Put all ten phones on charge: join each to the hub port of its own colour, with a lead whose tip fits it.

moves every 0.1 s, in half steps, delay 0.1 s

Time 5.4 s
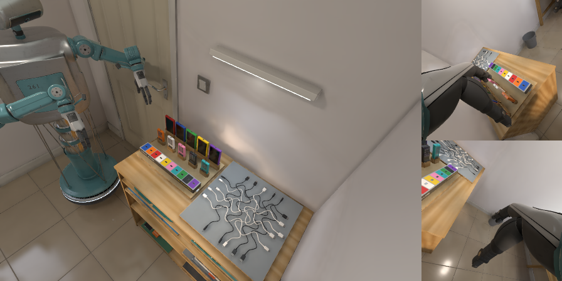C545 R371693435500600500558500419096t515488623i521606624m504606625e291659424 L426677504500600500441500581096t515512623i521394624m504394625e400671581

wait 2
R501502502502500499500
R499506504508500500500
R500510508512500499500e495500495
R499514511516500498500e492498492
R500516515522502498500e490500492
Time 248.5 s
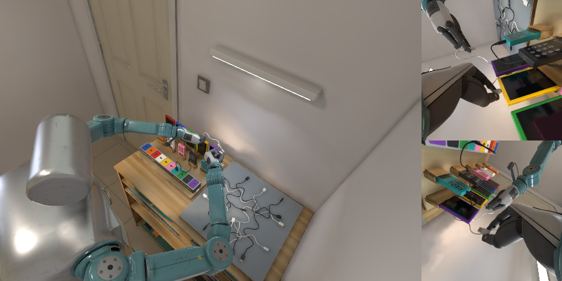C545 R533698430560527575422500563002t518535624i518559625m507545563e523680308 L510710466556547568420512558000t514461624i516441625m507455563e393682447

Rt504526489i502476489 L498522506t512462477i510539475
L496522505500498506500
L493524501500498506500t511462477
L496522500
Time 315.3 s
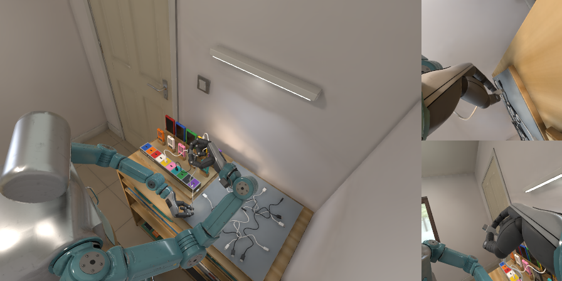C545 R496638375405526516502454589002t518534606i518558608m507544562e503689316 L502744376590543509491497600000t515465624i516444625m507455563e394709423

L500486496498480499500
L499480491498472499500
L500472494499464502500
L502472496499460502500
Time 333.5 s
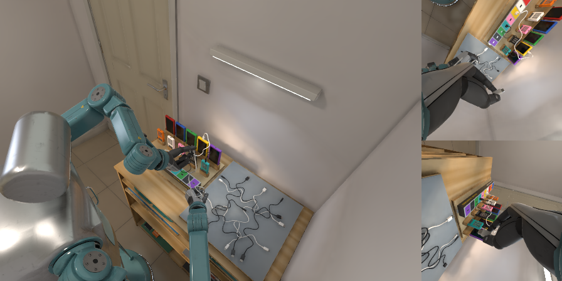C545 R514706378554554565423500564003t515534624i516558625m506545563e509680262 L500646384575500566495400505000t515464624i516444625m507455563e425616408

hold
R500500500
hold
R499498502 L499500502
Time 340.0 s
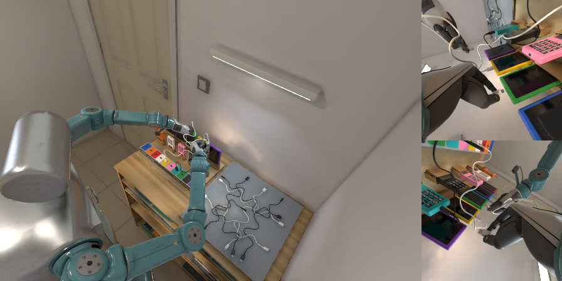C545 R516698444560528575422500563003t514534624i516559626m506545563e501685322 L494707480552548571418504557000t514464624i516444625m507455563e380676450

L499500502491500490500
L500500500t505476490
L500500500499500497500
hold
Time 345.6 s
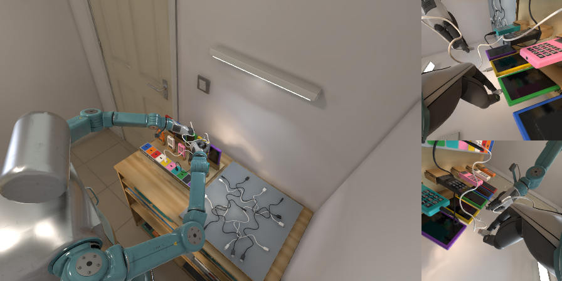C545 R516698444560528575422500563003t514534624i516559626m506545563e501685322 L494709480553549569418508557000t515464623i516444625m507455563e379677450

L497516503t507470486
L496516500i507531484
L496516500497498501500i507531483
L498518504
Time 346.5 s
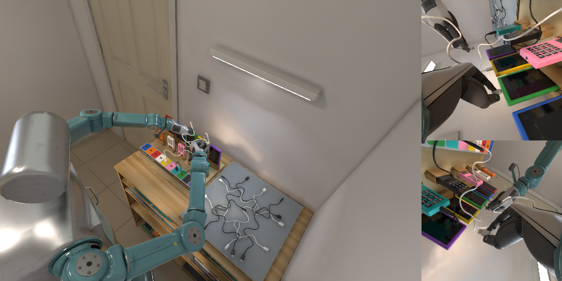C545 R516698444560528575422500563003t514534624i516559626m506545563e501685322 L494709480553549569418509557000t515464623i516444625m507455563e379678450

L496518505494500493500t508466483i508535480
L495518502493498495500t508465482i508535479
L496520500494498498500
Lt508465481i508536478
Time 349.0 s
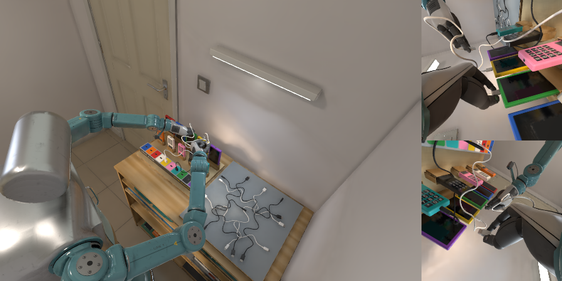C545 R516698444560528575422500563003t514534624i516559626m506545563e501685322 L494710480556548567420513558003t513465623i516440626m507455563e378678450

L500480500515508515500t502505501i500496500
L500488500509504510500m500501508
Lm500500505
L500500500i500501500m500499504
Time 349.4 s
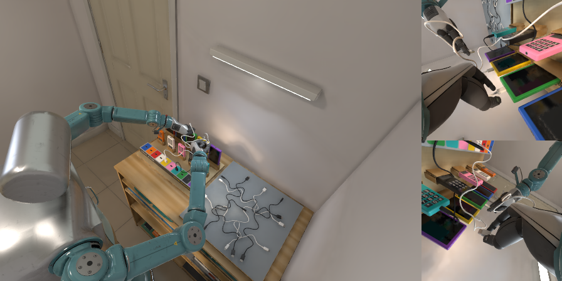C545 R516698444560528575422500563003t514534624i516559626m506545563e501685322 L494707480555547569422500562010t515470624i516435625m507456570e380670452

Lm500500502
Lm499500502
L500500500m499500502
Lm500500502
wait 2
L497496497t500501500i499498500m500500501
L493490491
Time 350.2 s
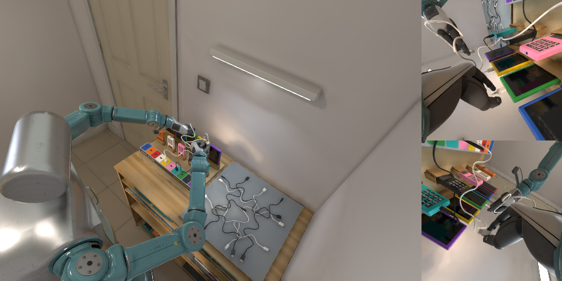C545 R516698444560528575422500563003t514534624i516559626m506545563e501685322 L494707480555547569422501562009t515471624i516436625m507456574e379670452

R498492499497500501500 L489480485
R499482497497500503500 L485468479499500502500
R496464494492500508500 L481450473498502504500
R493450491486500512500 L477436471496502505500
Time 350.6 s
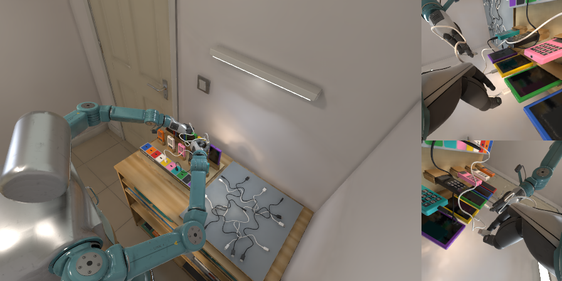C545 R516697444560530574422500563003t514534624i516559626m506545563e501684322 L491703477555548569422500562011t515471624i515435625m506456574e376670452

R487442490480500516500 L474438470493500506500
R480448490477500519500 L468446467493500506500
R472466489474500522500 L460464466494500504500
R466488488471500523500 L453484463
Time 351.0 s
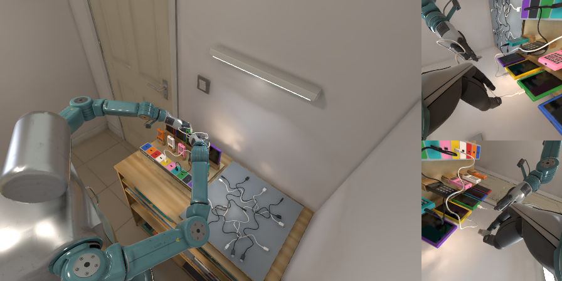C545 R513686441556545569422500563003t514534624i516559626m506545563e504676324 L486690470553552566422500563011t515472624i515435625m506456574e371664454

R462512488471500523500 L443506459
R457530489470500525500 L438520457499500502500
R454538490470500525500 L436526456
R454540490471500523500 L435526458
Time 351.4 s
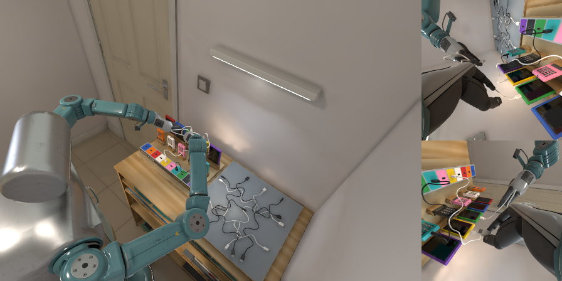C545 R504689438546567558422500563003t514534624i516559626m506545563e503671328 L474690462553554566422500563011t515472624i515435625m506456574e360664454

R455544488475500520500 L437528459501500498500
R458550487478500517500 L443532461
R458558481 L454538466504500495500
R461566473500500500500 L463544474509500495500
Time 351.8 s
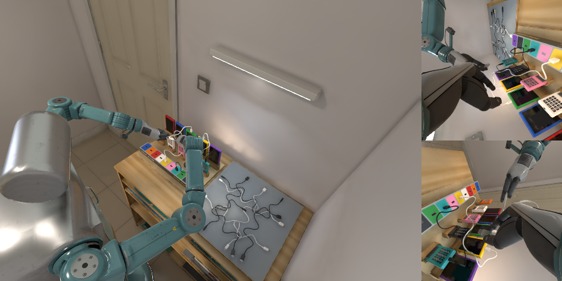C545 R494699435535583543422500563003t514534624i516559626m506545563e500672332 L461696453553553566422500563011t515472624i515435625m506456574e347666451

R464578466512500492500 L475552481512500492500
R466584462521500485500 L486554488514500488500
R471584466525498480500 L489558489516500487500
R477578473528498479500 L490560492516500487500
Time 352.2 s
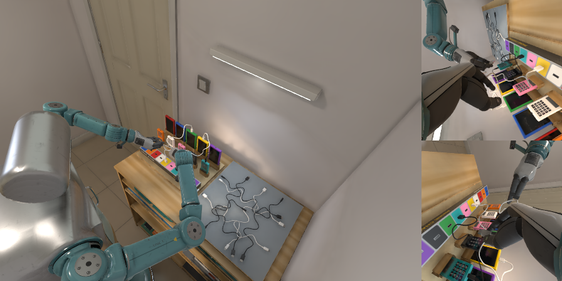C545 R487714429539578548422500563003t514534624i516559626m506545563e501685323 L455706449556545570422500563011t515472624i515435625m506456574e341672448

R488572486529500482500 L493560491516502487500
R499564497528500484500 L495556491518500488500
R507552505526498485500 L494550493515500489500
R508540508521500487500 L493542495513500490500
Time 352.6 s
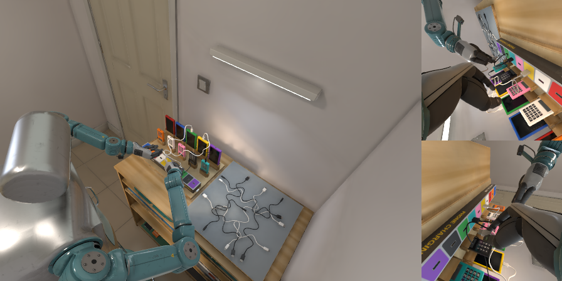C545 R484729426548561563422498562003t514534624i516559626m506545563e497700312 L453718447560531574422500563011t515472624i515435625m506456574e339683444

R508526508514500493500 L495528496509500493500
R504516506509500495500 L497516497506500496500
R503508503505500498500 L500508500
hold
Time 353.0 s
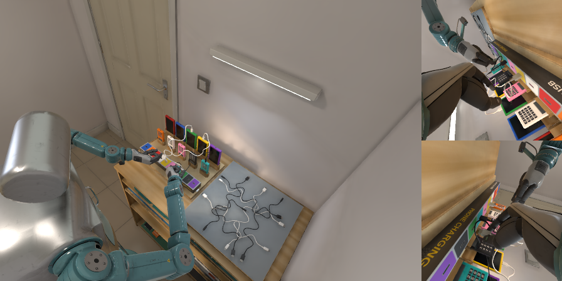C545 R486735428552550570421496562003t514534624i516559626m506545563e493705310 L452724446561522576422500563011t515472624i515435625m506456574e337690439

hold
hold
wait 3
R497502492501498503500
R492504484502498505500
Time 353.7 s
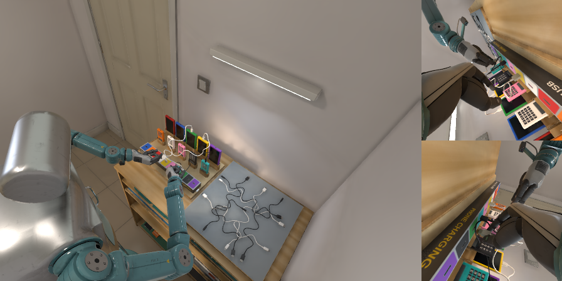C545 R485735427551549570421494561003t514534624i516559626m506545563e493706309 L452725446561522576422499563011t515472624i515435625m506456574e337690439

R489506478502498505500
R491506481502498505500
R494510489
R497512497
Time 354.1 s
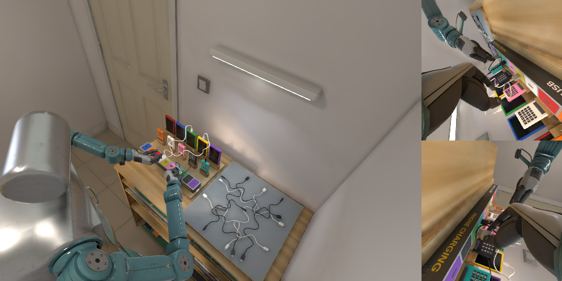C545 R484737424549550572421491560003t514534624i516559626m506545563e493707306 L452725446561522576422499563011t515472624i515435625m506456574e337690439

R500510500
R500506500
R502504505
R505502509
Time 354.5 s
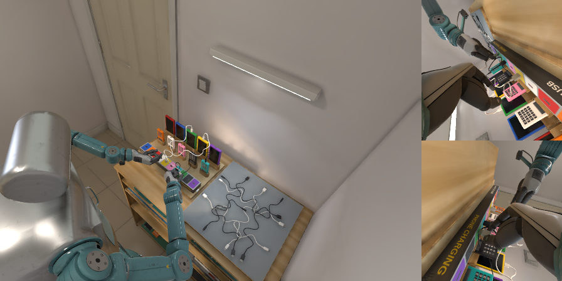C545 R483738424549550572421491560003t514534624i516559626m506545563e492708305 L452725446561522576422499563011t515472624i515435625m506456574e337690439

R507500514
R507500514
R508500516
R509500515
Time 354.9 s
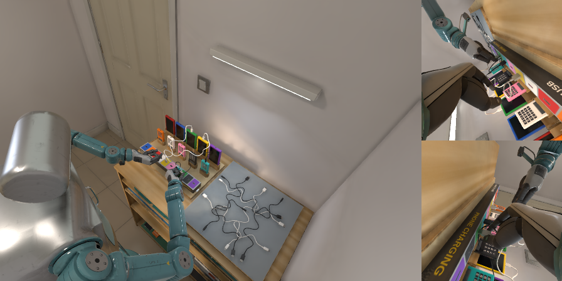C545 R485739427549550572421491560003t514534624i516559626m506545563e493706309 L452725446561522576422499563011t515472624i515435625m506456574e337690439

hold
R500500500
R499502497502500501500
hold
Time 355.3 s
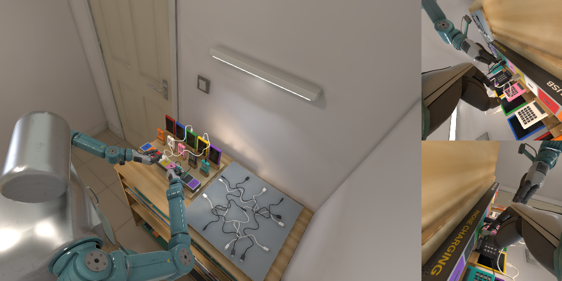C545 R486739428549550572421491560003t514534624i516559626m506545563e493705309 L452725446561522576422499563011t515472624i515435625m506456574e337690439

R501506498504500506500
R503508497505500509500
R503506497504500506500
hold
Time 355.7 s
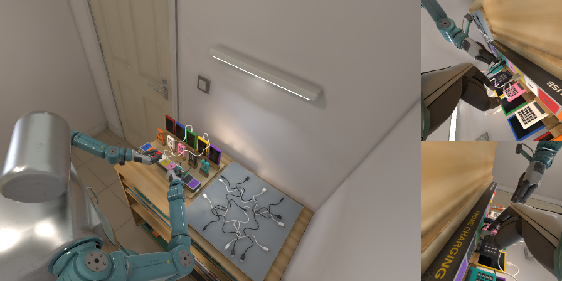C545 R486739427546549574421485560002t513535624i516559626m506545563e493706308 L452725446561522576422499563011t515472624i515435625m506456574e337690439

hold
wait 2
R500506500
R500506500500500500500
R500508500
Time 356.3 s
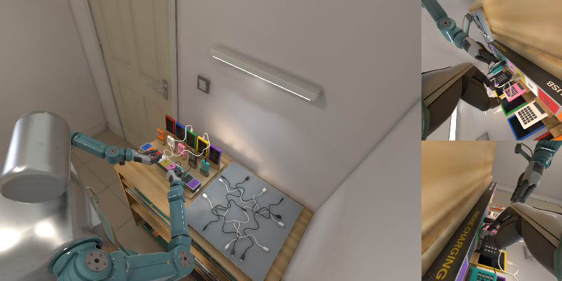C545 R486739427546549574421485560002t513535624i516559626m506545563e493706308 L452725446561522576422499563011t515472624i515435625m506456574e337690439

R502510501
hold
hold
hold
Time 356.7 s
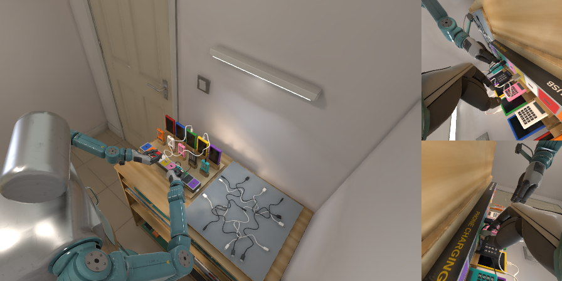C545 R485740428546549574421484559002t511535624i516559626m506545563e492706309 L452725446561522576422499563011t515472624i515435625m506456574e337690439

R503508497500500504500
R503510497501500507500
R503512497502500505500
R503514497500500504500
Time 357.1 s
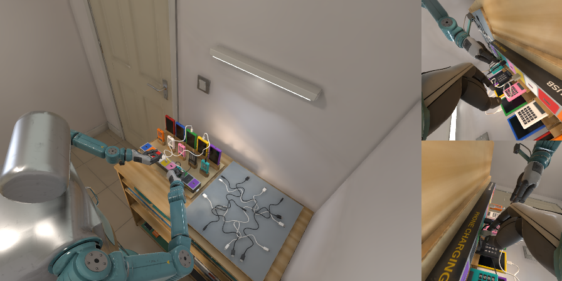C545 R485740428545549575421482559002t511535623i516559626m506545563e493706308 L452725446561522576422499563011t515472624i515435625m506456574e337690439

hold
hold
R505512498500502504500
R506512496503502508500
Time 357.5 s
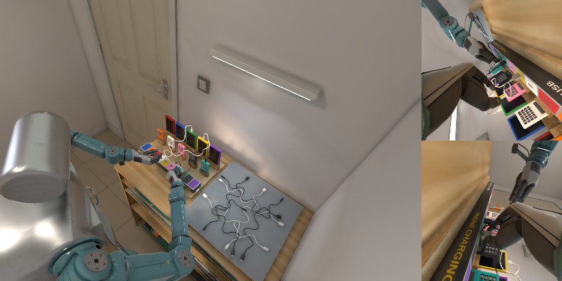C545 R485740428543549576422479558001t509536623i516559626m506545563e493706308 L452725446561522576422499563011t515472624i515435625m506456574e337690439

R506514496503500508500
R506514496502500505500
hold
hold
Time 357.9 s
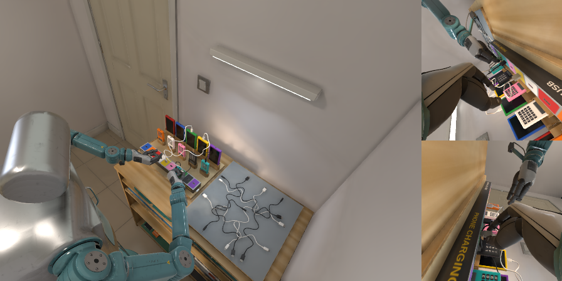C545 R486740427541548578423473558001t509536623i516559626m506545563e493706308 L452725446561522576422499563011t515472624i515435625m506456574e337690439

Rt509527489i505470486
R505514498t510529487i506468484
Rt510530487i506467483
R502514494
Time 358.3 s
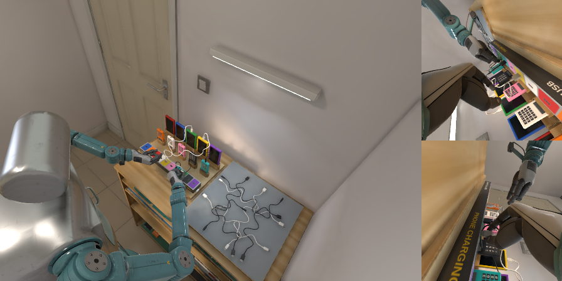C545 R486740427541548578423473558001t509537623i516560626m506545563e493706308 L452725446561522576422499563011t515472624i515435625m506456574e337690439

R502514494
R505514498i506466483
hold
hold
